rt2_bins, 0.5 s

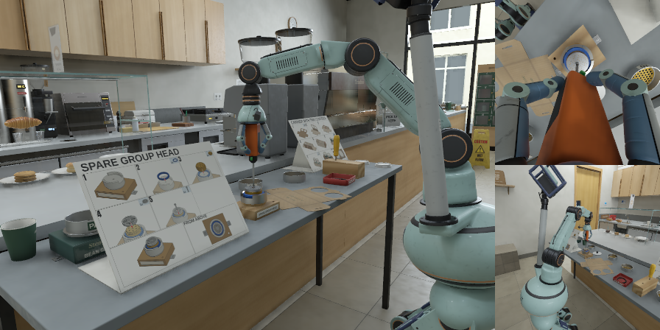R 435 369 219, -3 3 -100, 86 50 -1, 41, tips 0 -28 144, 27 6 144, -21 21 144. Base. Camera -464 1161 400, 75 -64 -19, -65 -76 -3

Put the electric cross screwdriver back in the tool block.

0 128 128 134 128 128 144 208 128 128 128 127 134 127 124 124 128 128 128 128
